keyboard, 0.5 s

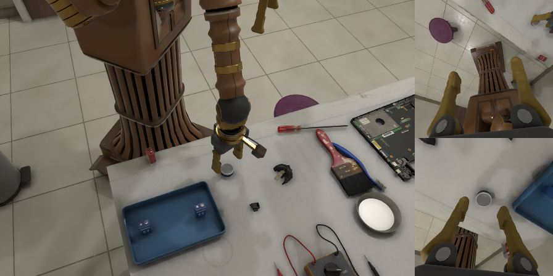R 59 733 464, 0 100 0, -79 0 -62, 59. L 149 469 723, 0 100 0, -42 0 -91, 100. Camera 792, 1 81 59, 100 -1 0

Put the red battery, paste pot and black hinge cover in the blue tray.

R> d1 f35 s1
